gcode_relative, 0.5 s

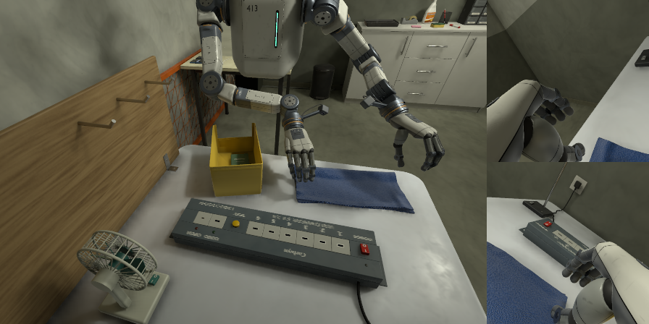R 403 201 788, 33 23 -92, 90 21 38, 42, tips 15 18 124, 21 75 125, 4 75 125, -13 76 122, -28 77 109. L 368 469 845, 43 14 -89, -57 -73 -39, 41, tips 15 -19 125, 21 -75 125, 4 -75 125, -12 -75 122, -27 -77 109. Camera 959 167 1259, -75 -22 -62, -25 97 -3

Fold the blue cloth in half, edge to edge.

T1 G91 G1 X0.3 Y-0.4 Z-0.7 A0.0 B0.0 C0.0 S41.9
T2 G91 G1 X-17.3 Y2.6 Z16.8 A-1.9 B-0.7 C-13.3 S41.0
